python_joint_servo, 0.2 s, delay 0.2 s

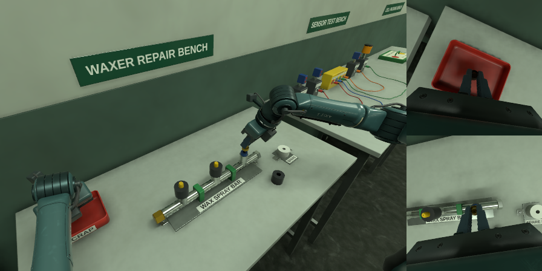R joints 72 33 -69 93 -121 84 44, 574 -129 986, 40 9 -91, 19 -98 -1, 13. L joints 59 36 -42 53 -137 70 22, 672 417 901, 44 14 -89, 28 -96 -1, 13. Torso joints 419. Base. Camera 193 275 1419, 68 -42 -60, -53 -85 -1
right.servo_j([1.261, 0.572, -1.197, 1.627, -2.115, 1.470, 0.771])
right.gripper.move(0.013)
left.servo_j([1.024, 0.621, -0.735, 0.924, -2.399, 1.216, 0.391])
left.gripper.move(0.013)
torso.move(0.419)
base.move(0.000, 0.000, 0.000)

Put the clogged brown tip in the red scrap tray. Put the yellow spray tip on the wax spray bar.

right.servo_j([1.246, 0.567, -1.206, 1.613, -2.131, 1.449, 0.767])
right.gripper.move(0.000)
left.servo_j([1.005, 0.612, -0.740, 0.903, -2.402, 1.181, 0.390])
left.gripper.move(0.036)
